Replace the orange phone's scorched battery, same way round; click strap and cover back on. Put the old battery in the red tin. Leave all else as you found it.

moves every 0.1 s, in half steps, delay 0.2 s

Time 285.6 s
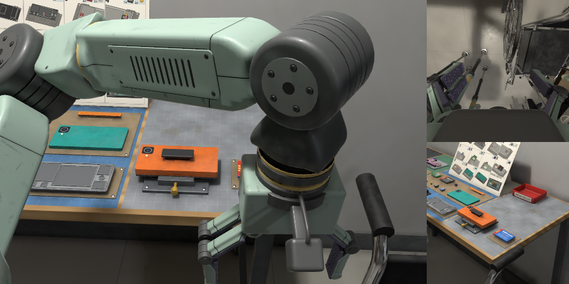C538 R517594314500600500600500501120e444560360

hold
B504500500
B514501500
B528501500
B542502500
B552502500
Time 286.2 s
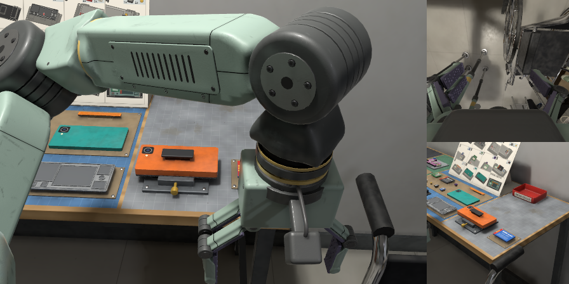C538 R517593317500600500600500501120e444560362

B560503500
B564503500
B563503500
B559503500
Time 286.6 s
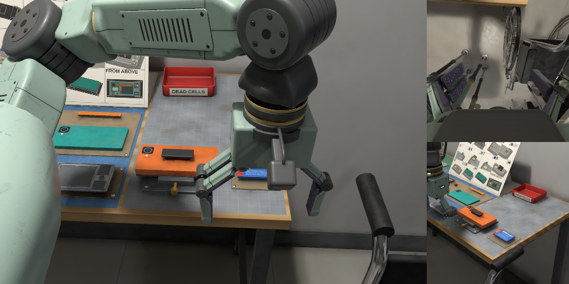C538 R516594343500600500600500501120e443560389

B551502500
B542502500
B529501500
B514501500
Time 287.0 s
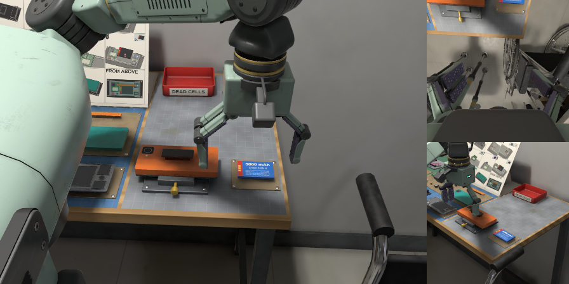C538 R514594366500600500600500501120e441560412

hold
hold
hold
hold
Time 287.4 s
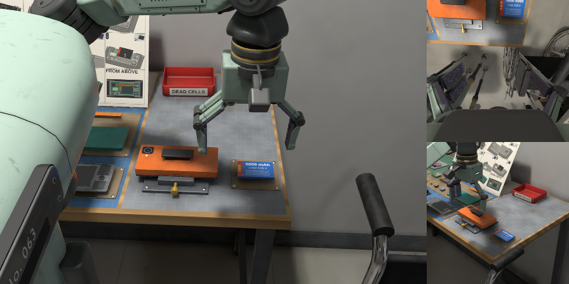C538 R514593369500600500600500501120e441560415

hold
hold
R491508512500500500460
R478518526500500500460
R461532546500502500460
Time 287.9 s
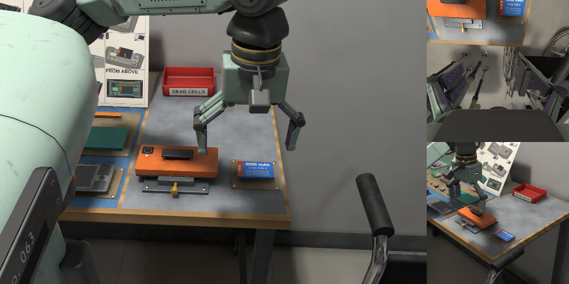C538 R514594369500600500600500501120e440560416

R449542562500502500461
R440548571500502500500
R439550572e409538513
R437550573501502502500e400522500
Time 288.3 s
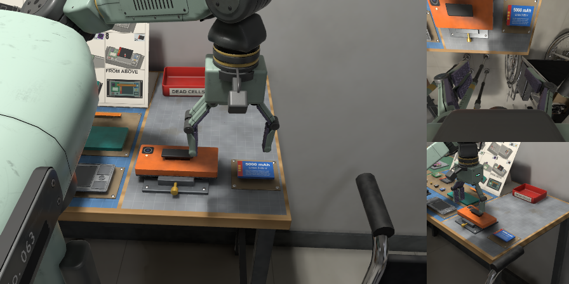C538 R505601380501600500600499500096e427569421

R437550573499504503500e404524495
R442548570e408514486
R447544565e421514484
R458532548
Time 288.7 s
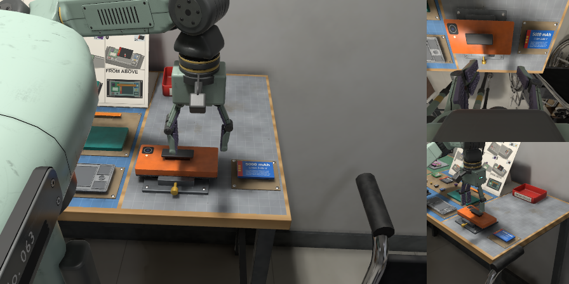C538 R492612395500600499600500498077e406574420

R471522531
R486512517
hold
hold
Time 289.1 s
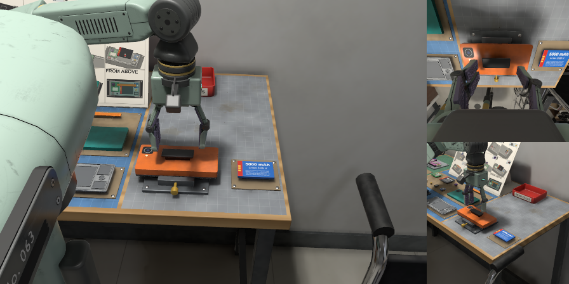C538 R484618405500600499600500498077e398578419

hold
hold
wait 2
R500516500502502499500
R501530502
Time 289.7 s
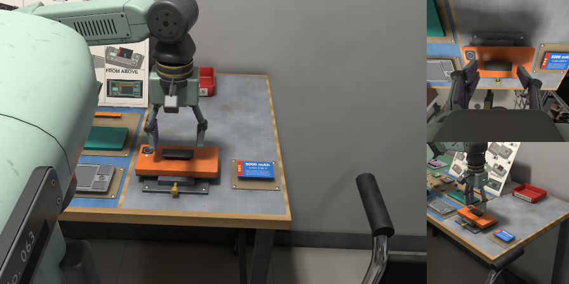C538 R484618405500600500600500498077e398578419

R503532501
R502524499
hold
hold
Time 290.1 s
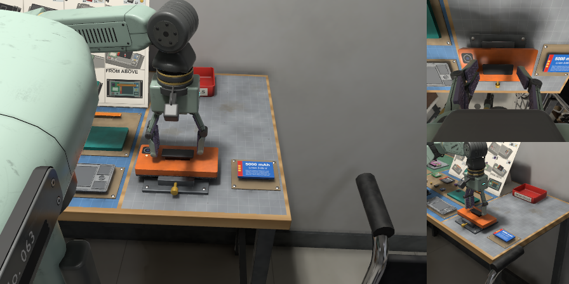C538 R485623405500600500600500497077e397580419

R500500500
R500502500500500500460
R500502500500500500460
R500500500500500500460
